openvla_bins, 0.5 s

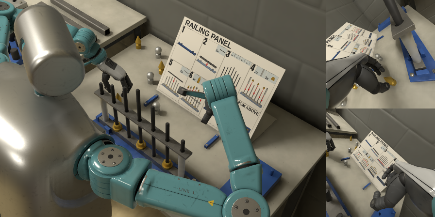R 131 11 1169, -16 63 76, 43 -65 63, 27, tips 16 18 106, 16 76 108, 6 44 74. L -167 -63 1501, 0 69 72, -97 -17 16, 34, tips 15 -22 124, 24 -71 126, 7 -72 125. Base. Camera 1117, 0 -69 -73

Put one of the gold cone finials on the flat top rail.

128 128 128 128 128 128 73 128 128 128 128 128 128 128 128 128 128 154 155 128 127 127 91 128 128 128 128 128 128 128 128 128 128 128 128
